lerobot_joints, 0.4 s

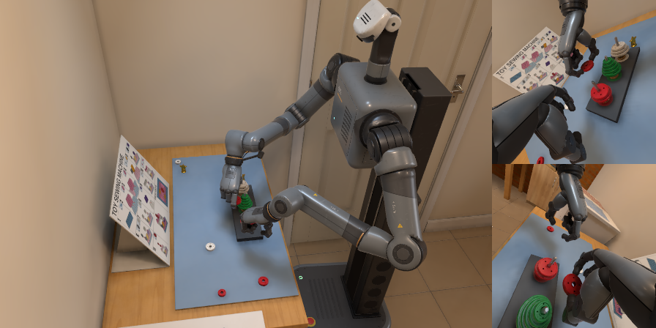R joints 22 24 -43 109 44 -70 -17, 479 20 114, 0 -1 -100, 32 95 -1, 21, tips 17 20 107, 26 72 109, 6 44 66, -13 41 58. L joints -11 47 -30 133 21 -59 20, 417 168 111, 0 0 -100, -87 49 -1, 24, tips 17 -18 108, 26 -74 109, 6 -44 75, -13 -40 67. Torso joints 756. Base. Camera 542 1134 1181, -7 -78 -63, -100 8 2
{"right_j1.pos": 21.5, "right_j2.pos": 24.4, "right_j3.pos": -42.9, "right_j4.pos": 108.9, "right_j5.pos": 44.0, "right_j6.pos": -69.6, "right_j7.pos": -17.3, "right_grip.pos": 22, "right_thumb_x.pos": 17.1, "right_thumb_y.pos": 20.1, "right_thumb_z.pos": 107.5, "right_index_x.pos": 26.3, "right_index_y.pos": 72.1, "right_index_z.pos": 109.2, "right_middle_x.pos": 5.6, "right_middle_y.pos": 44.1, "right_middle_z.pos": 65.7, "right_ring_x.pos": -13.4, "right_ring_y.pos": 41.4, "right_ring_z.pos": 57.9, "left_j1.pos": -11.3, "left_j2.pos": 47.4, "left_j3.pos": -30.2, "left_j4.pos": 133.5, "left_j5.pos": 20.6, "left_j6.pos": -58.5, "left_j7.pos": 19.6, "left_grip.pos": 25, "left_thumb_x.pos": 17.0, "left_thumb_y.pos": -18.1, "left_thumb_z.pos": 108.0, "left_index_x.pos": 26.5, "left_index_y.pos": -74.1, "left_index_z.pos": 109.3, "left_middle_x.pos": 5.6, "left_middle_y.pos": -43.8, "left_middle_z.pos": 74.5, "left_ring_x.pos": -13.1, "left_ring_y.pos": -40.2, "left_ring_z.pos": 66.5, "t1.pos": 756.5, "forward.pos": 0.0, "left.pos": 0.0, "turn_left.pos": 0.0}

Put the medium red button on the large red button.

{"right_j1.pos": 20.8, "right_j2.pos": 21.1, "right_j3.pos": -47.8, "right_j4.pos": 114.5, "right_j5.pos": 37.1, "right_j6.pos": -73.1, "right_j7.pos": -9.3, "right_grip.pos": 7, "right_thumb_x.pos": 17.9, "right_thumb_y.pos": 23.7, "right_thumb_z.pos": 106.6, "right_index_x.pos": 26.3, "right_index_y.pos": 68.4, "right_index_z.pos": 108.2, "right_middle_x.pos": 5.6, "right_middle_y.pos": 44.1, "right_middle_z.pos": 66.4, "right_ring_x.pos": -13.3, "right_ring_y.pos": 41.4, "right_ring_z.pos": 57.8, "left_j1.pos": -22.5, "left_j2.pos": 57.3, "left_j3.pos": -17.3, "left_j4.pos": 131.4, "left_j5.pos": 33.1, "left_j6.pos": -46.9, "left_j7.pos": 13.1, "left_grip.pos": 25, "left_thumb_x.pos": 17.0, "left_thumb_y.pos": -18.2, "left_thumb_z.pos": 108.4, "left_index_x.pos": 26.7, "left_index_y.pos": -74.2, "left_index_z.pos": 109.3, "left_middle_x.pos": 5.6, "left_middle_y.pos": -43.8, "left_middle_z.pos": 74.6, "left_ring_x.pos": -13.2, "left_ring_y.pos": -40.5, "left_ring_z.pos": 65.8, "t1.pos": 756.5, "forward.pos": 0.0, "left.pos": 0.0, "turn_left.pos": 0.0}
